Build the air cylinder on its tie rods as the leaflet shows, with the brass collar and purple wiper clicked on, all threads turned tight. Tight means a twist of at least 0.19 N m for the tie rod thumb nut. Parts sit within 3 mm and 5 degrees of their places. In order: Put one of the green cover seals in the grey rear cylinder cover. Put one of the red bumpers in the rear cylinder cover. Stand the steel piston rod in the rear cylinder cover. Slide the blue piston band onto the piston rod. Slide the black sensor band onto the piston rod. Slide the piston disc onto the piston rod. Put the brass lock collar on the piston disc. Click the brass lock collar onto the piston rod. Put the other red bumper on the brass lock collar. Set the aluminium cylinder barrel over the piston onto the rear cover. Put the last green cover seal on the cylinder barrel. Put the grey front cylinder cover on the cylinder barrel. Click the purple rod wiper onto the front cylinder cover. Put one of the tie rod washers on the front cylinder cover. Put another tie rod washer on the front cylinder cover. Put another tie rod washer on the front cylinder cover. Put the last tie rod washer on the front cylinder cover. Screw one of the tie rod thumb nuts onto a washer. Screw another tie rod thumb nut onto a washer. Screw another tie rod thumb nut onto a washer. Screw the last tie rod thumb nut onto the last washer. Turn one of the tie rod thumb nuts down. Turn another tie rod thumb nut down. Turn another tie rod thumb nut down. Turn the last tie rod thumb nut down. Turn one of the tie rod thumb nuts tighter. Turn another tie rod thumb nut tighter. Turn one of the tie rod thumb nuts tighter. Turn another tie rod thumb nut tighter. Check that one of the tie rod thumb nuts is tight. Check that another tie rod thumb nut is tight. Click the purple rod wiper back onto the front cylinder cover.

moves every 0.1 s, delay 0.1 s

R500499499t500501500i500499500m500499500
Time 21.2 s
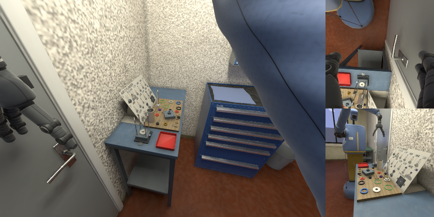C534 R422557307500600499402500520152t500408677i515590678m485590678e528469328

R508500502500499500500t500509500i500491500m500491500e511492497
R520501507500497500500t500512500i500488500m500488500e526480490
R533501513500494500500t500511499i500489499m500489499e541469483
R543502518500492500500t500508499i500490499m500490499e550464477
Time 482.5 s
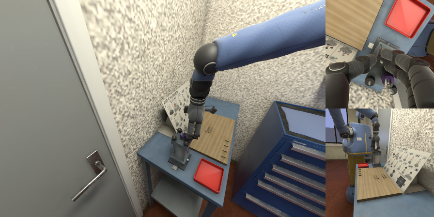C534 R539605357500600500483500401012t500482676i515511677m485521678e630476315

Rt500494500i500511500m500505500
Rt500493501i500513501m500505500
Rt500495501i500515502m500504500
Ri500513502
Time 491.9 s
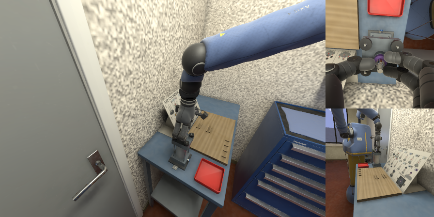C534 R529604354500600500447500415014t500480659i515517660m485517660e624477321

Rt500495500i500503500m500503500
Rt500495500i500504500m500504500
Rt500495500i500508500m500507500
Ri500506500
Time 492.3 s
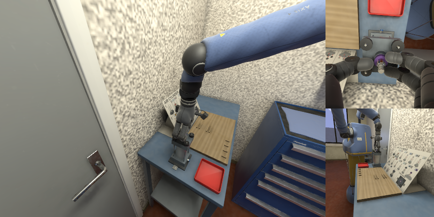C534 R529604354500600500446500416023t500476658i515520660m485521660e624477320

hold
Rt500499501
R499499499
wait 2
R499488499t500492500i500508500m500508500
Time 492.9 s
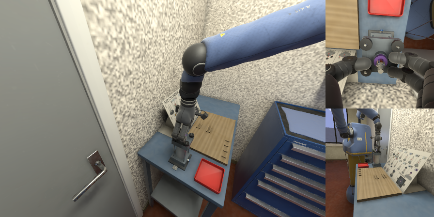C534 R529604354500600500446500416030t500473659i515525660m485525660e624477320

R499477499t500491501i500510502m500510502e503488488
R498470499e503484485
R498468498500500500500e502485485
R496464500e501484484
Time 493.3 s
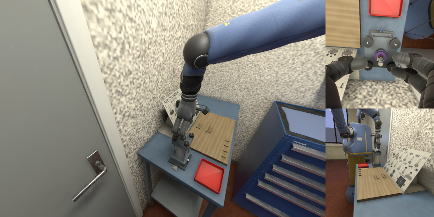C534 R529595354500600500446500416048t500464660i515534661m485535661e625471314

R495462502t500498503i500505506m500505506e498483485
R494466502t500495508i500506508m500505508e497485488
R494474501i500504506m500504506
R496487500t500497504
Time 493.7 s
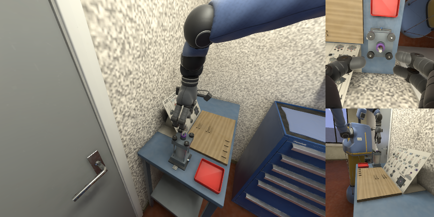C534 R528582354500600500446500416056t500461663i515539667m485539667e624465310

R498495500
hold
hold
hold
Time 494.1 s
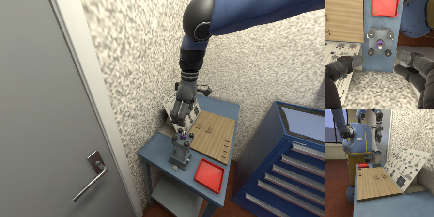C534 R527579355500600500446500416060t500458668i515541669m485541669e623464309

hold
hold
hold
hold
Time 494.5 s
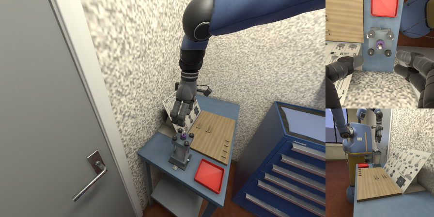C534 R527579355500600500446500416060t500458667i515541669m485541669e623464309

hold
hold
hold
hold
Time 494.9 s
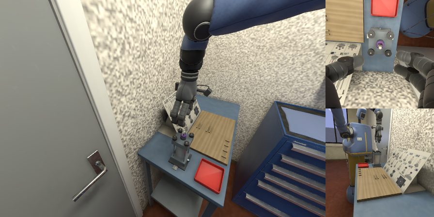C534 R527579355500600500446500416060t500458667i515541669m485541669e623464309

done
